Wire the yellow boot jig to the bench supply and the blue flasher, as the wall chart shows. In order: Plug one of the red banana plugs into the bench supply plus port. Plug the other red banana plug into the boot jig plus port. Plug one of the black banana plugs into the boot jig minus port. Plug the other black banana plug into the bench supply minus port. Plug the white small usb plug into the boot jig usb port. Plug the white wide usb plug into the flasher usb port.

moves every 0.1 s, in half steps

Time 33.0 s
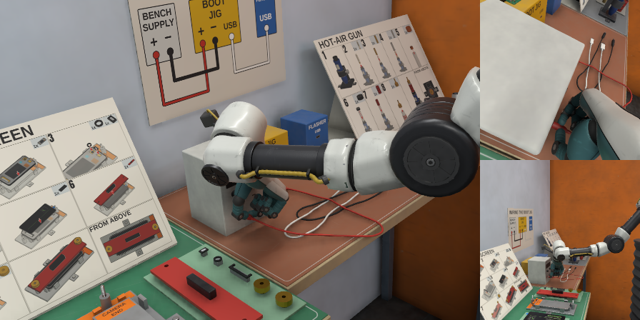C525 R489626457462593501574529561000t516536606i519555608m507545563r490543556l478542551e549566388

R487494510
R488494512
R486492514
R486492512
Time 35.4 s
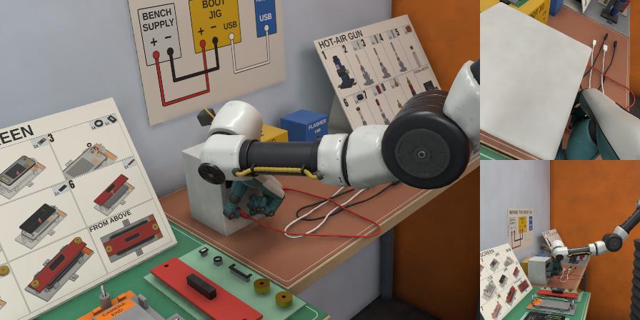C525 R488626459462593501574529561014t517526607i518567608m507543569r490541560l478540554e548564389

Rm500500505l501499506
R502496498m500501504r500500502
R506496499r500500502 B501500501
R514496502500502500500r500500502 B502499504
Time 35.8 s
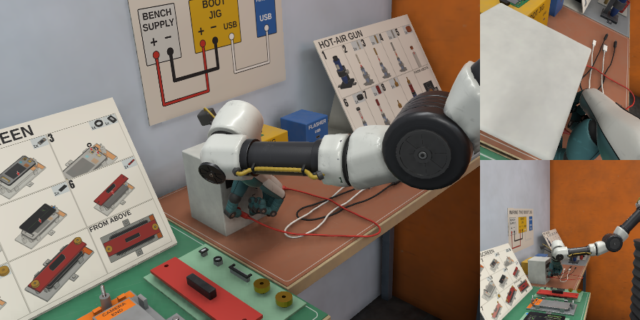C525 R488625459462592501574529561012t518527606i518566608m507544574r490540564l479539559e548564389

R523498503500504500500r500500502 B503499508
R529498506500506500500r500500502 B503499512
R535496507500506500500 B504499515
R544496508500506500500 B506499517
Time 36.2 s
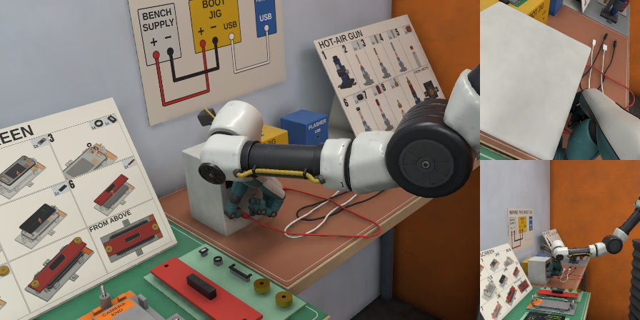C525 R488626459462592501574530561012t518528606i518566608m507544574r490540566l479539559e549567390

R548496511500508500500 B507498519
R550496513500508500500 B507498520
R555496514500510500500 B507498521
R558496512500510500500 B507498522
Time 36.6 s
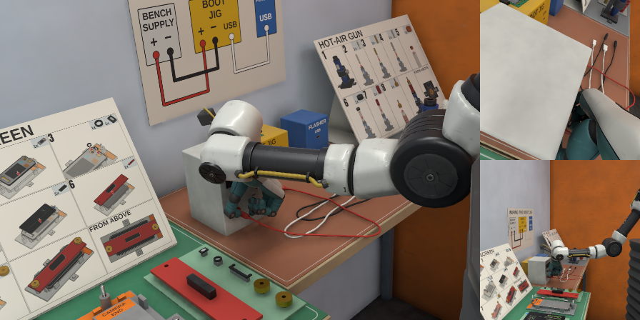C525 R488626459462592501574530561012t518528606i518566608m507544574r490540566l479539559e551572392

R556496512500510500500 B507498522
R554496512500508500500 B507498521
R552496511500508500500 B507498520
R546498509500508500500 B507498519
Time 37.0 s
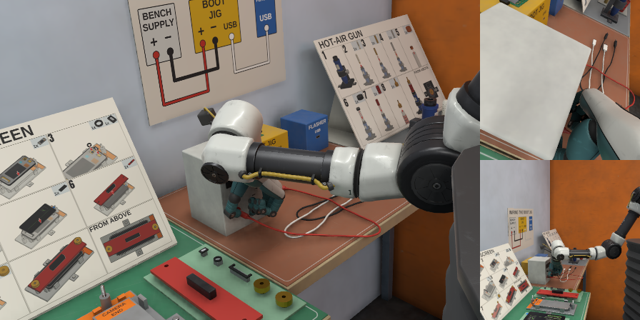C525 R488626459462592501574530561012t518528606i518566608m507544574r490540566l479539559e553575395

R542498508500506500500 B506499517
R535496507502506500500 B505499514
R529496506 B503499511
R523496503500504500500 B502499508
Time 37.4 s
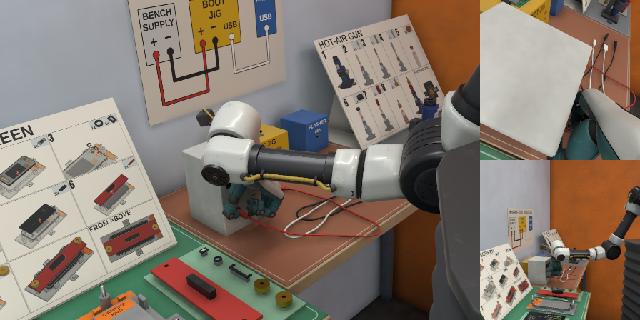C525 R487626459462592502573529561012t518528606i518566608m507544574r490540566l479539559e555577397

R514496502 B502499505
R506496499
hold
hold
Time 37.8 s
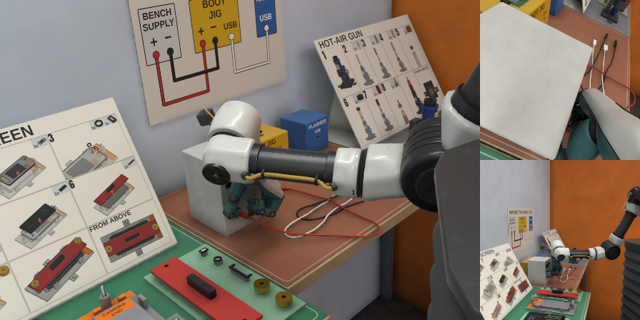C525 R487626459462592501574530561012t518528606i518566608m507544574r490540566l479539559e555577398

R510480488
R522462483
R540446482504494497500
R555442492507490495500
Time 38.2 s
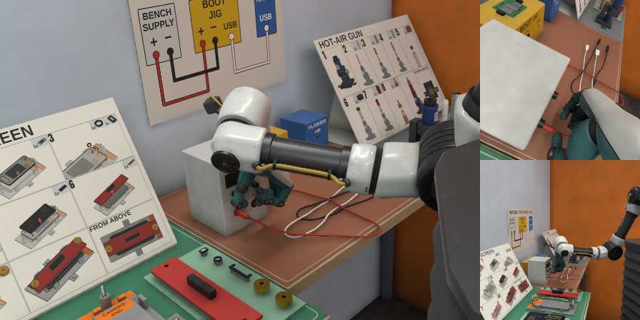C525 R493618456463593502572528563012t518528606i518566608m507544574r490540566l479539559e560578398

R573454516509482495500
R580470547513478492500
R566486575515476492500
R540496595515474494500
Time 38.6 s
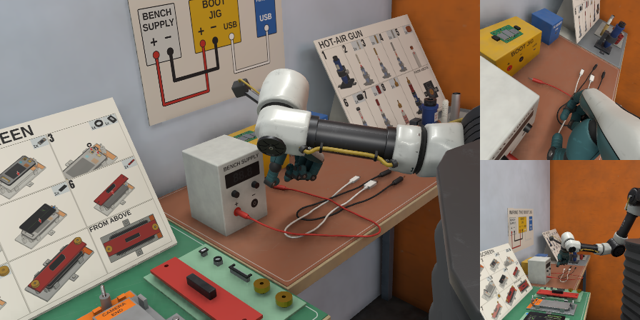C525 R507613468467594505563518576012t518528606i518566608m507544574r490540566l479539559e577577407

R515502605515474494500
R500508607517474493500
R491516604518476495500
R492528596518476497500
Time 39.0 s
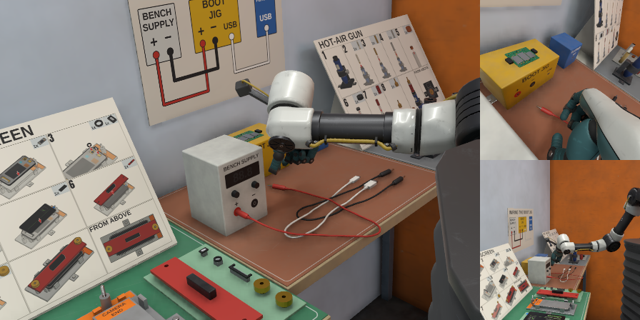C525 R508616490469595510548507588012t518528606i518566608m507544574r490540566l479539559e579571417

R497542579516478500500
R502552554512482500500
R505554534
R505546519
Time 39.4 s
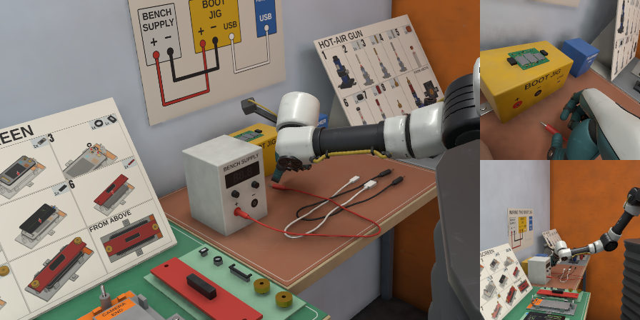C525 R508626501468594512539501592012t518528606i518566608m507544574r490540566l479539559e575570419

R503526508502500500500
R500510500502500500500
hold
hold
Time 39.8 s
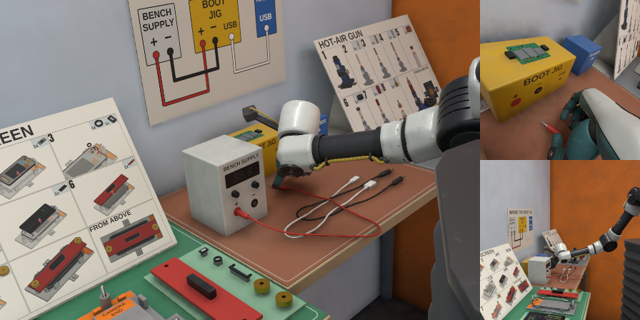C525 R508630502468594513538500592012t518528606i518566608m507544574r490540566l479539559e573570418

hold
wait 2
R497496496
hold
hold
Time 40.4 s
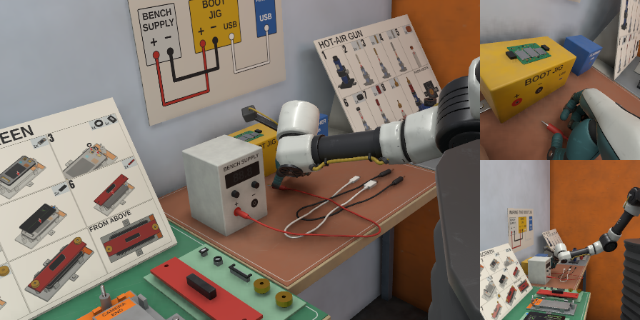C525 R508630502468594513538500592012t518528606i518566608m507544574r490540566l479539559e573570418

hold
R502508498
R502520498
R501524496
R499518496
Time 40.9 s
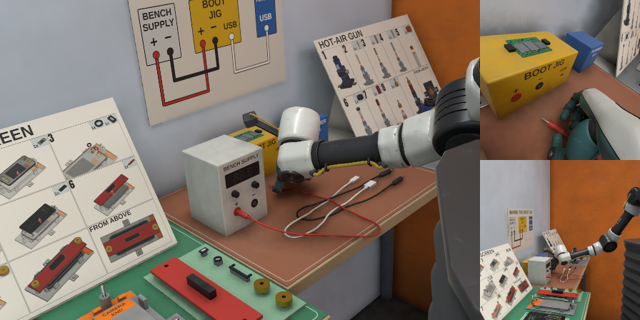C525 R508633502468594513538500592012t518528606i518566608m507544574r490540566l479539559e571571417

R500512498
R500506498
R502502498
hold
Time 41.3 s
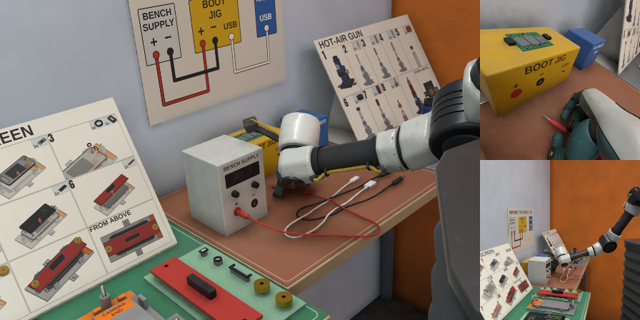C525 R508635502468594513538500592012t518528606i518566608m507544574r490540566l479539559e570571416

Rt499500500
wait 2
Rt499505500i500495500
hold
Rt500504500
Ri500495500
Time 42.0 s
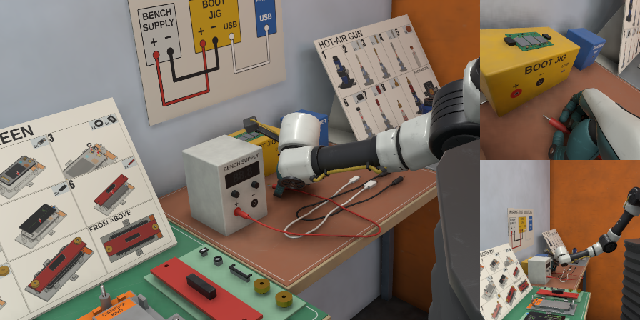C525 R508635502468594513538500592006t517532606i518562607m507544574r490540566l479539559e570571416

Rt500502500
Rt500498501i501496501
Rt500497501i501496501
Ri501495500
